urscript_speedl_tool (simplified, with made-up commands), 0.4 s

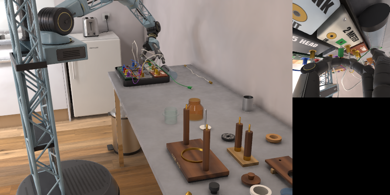R 1 498 2143, -14 71 -69, 89 -21 -40, 0, tips 0 -12 159, 30 96 176, 0 6 162, -30 95 176. Base. Camera 599, -1 33 94, 100 3 0

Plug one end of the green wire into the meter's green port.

speedl(in_tool([0.000, 0.000, 0.000, -0.01, 0.00, -0.01]), a=5)
rq_move(255)
set_thumb([0.000, 0.000, 0.000])
set_index([0.000, 0.000, 0.000])
set_middle([0.000, 0.000, 0.000])
set_ring([0.000, 0.003, -0.001])
set_base([0.000, 0.000, 0.000])
